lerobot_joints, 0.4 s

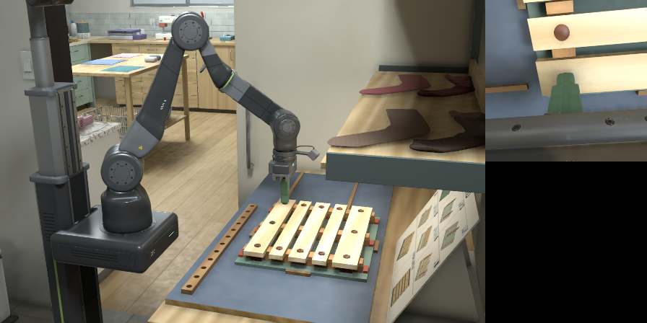R joints -25 36 93 0 52 25, 506 135 70, 1 0 -100, -1 -100 0, 0. Torso joints 445. Base. Camera 858 -1387 685, -29 91 -30, 96 30 -2
{"j1.pos": -25.0, "j2.pos": 35.6, "j3.pos": 92.6, "j4.pos": -0.4, "j5.pos": 51.6, "j6.pos": 25.5, "grip.pos": 0, "t1.pos": 444.7, "forward.pos": 0.0, "left.pos": 0.0, "turn_left.pos": 0.0}

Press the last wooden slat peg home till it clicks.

{"j1.pos": -25.5, "j2.pos": 27.5, "j3.pos": 97.3, "j4.pos": 0.1, "j5.pos": 55.2, "j6.pos": 25.7, "grip.pos": 32, "t1.pos": 444.2, "forward.pos": 0.1, "left.pos": 0.1, "turn_left.pos": 0.0}
